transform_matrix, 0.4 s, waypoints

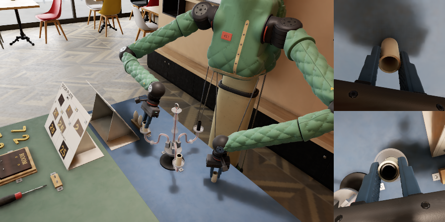R 664 -216 197, 31 -11 -94, -37 -93 -1, 26. L 610 206 42, 0 0 -100, 50 -87 0, 27. Base. Camera 1525 493 1028, -69 -46 -55, -58 81 5
right matrix: 0.872 -0.374 0.315 0.664 -0.357 -0.927 -0.112 -0.216 0.334 -0.015 -0.942 0.197; gripper: 0.026
left matrix: 0.866 0.499 -0.002 0.610 0.499 -0.866 0.002 0.206 -0.001 -0.003 -1.000 0.042; gripper: 0.027
base: 0.000 0.000 0.000

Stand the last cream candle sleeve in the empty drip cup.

right matrix: 0.873 -0.374 0.313 0.664 -0.357 -0.927 -0.111 -0.216 0.332 -0.015 -0.943 0.197; gripper: 0.046
left matrix: 0.866 0.501 -0.002 0.610 0.501 -0.866 0.002 0.205 -0.001 -0.003 -1.000 0.042; gripper: 0.000
